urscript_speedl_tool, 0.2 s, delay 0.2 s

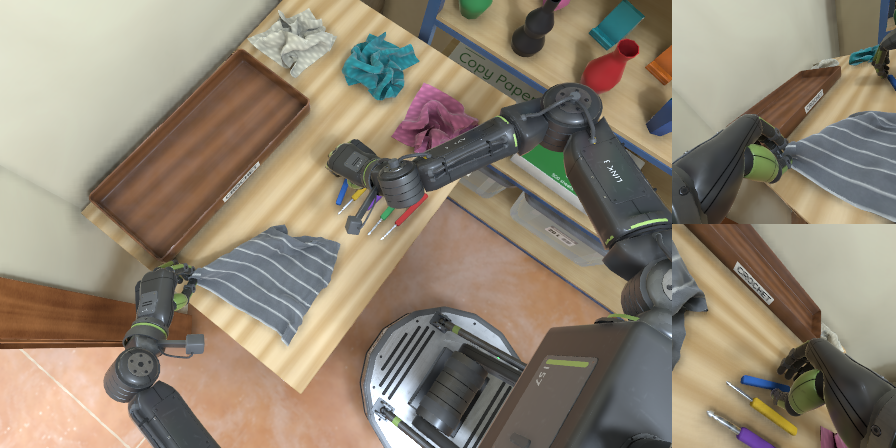R 30 900 336, 3 99 14, -77 -7 63, 23, tips 15 28 124, 21 65 125, 4 66 126, -13 66 121, -28 68 110. L -268 874 116, 24 92 32, 27 26 -93, 0, tips 16 -44 122, 21 -57 125, 4 -54 124, -12 -52 122, -27 -54 109. Base. Camera 933, 1 97 25, 100 -1 0

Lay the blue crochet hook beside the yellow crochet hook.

speedl(in_tool([0.013, 0.006, -0.085, -0.02, 0.15, -0.31]), a=5) # right
rq_move(194) # right
set_thumb([0.000, 0.000, 0.000]) # right
set_index([0.000, 0.000, 0.000]) # right
set_middle([0.000, 0.000, 0.000]) # right
set_ring([0.000, 0.000, 0.000]) # right
set_little([0.000, 0.000, 0.000]) # right
speedl(in_tool([0.000, 0.000, 0.000, 0.00, 0.00, 0.00]), a=5) # left
rq_move(255) # left
set_thumb([0.000, 0.000, 0.000]) # left
set_index([0.000, 0.000, 0.000]) # left
set_middle([0.000, 0.000, 0.000]) # left
set_ring([0.000, 0.000, 0.000]) # left
set_little([0.000, 0.000, 0.000]) # left
set_base([0.000, 0.000, 0.00])
